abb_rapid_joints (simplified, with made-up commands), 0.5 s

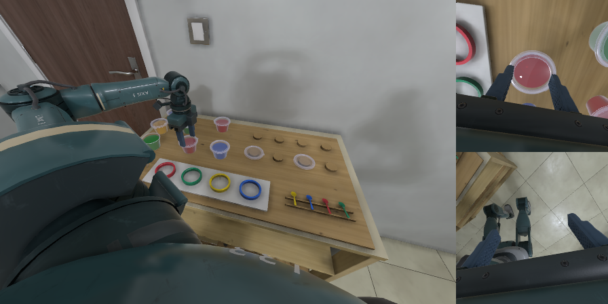R joints 156 63 -113 121 -47 107 -122, 280 -267 336, 0 0 -100, 0 -100 0, 110. L joints 99 97 -103 105 -92 87 -60, 327 521 69, -1 1 -100, 92 39 0, 58. Torso joints 347. Base. Head 45 43. Camera 86 57 461, 52 52 -68, 71 -71 0
T_ROB_R: MoveAbsJ [156.1,63.3,-113.1,120.7,-46.7,107.4,-121.8], v10, fine, tool0;
T_ROB_R: g_MoveTo 110.0;
T_ROB_L: MoveAbsJ [99.3,97.4,-103.0,104.6,-92.4,87.1,-60.0], v10, fine, tool0;
T_ROB_L: g_MoveTo 57.5;
Set_torso [347.4];
Set_base [0.0,0.0,0.0];
Set_head [45.0,43.1];

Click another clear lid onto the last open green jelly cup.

T_ROB_R: MoveAbsJ [156.1,63.2,-113.1,120.5,-46.6,107.5,-121.8], v10, fine, tool0;
T_ROB_L: MoveAbsJ [99.9,97.6,-100.3,104.8,-91.6,90.6,-60.0], v40, fine, tool0;
Set_base [0.2,0.0,0.0];
